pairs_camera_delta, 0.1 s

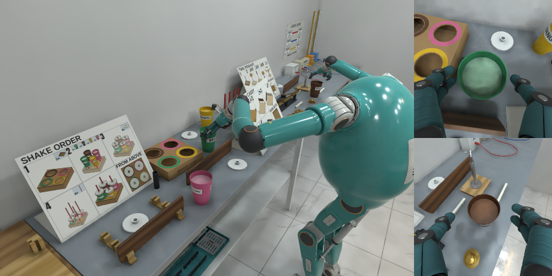R 800 -430 1977, 8 22 97, 100 4 -9, 102, tips 0 -60 146, 12 59 147, -12 59 147. L 16 -32 1350, -56 51 65, 50 -42 76, 100, tips 0 59 146, 12 -58 147, -12 -58 147. Base. Camera 722, 0 -88 -48

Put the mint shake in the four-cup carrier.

R: position x=+2 y=+0 z=+1 rotation rx=+0.1 ry=+0.4 rz=+0.2 grip=+1 thumb thumb_x=+0 thumb_y=+0 thumb_z=+0 index index_x=+0 index_y=+0 index_z=+0 middle middle_x=+0 middle_y=+0 middle_z=+0 | L: position x=-6 y=+9 z=+8 rotation rx=+0.1 ry=-0.1 rz=+0.1 grip=-23 thumb thumb_x=+0 thumb_y=-12 thumb_z=+0 index index_x=+0 index_y=+11 index_z=+0 middle middle_x=+0 middle_y=+11 middle_z=+0 | base forward=+0 left=+0 turn_left=+0.0
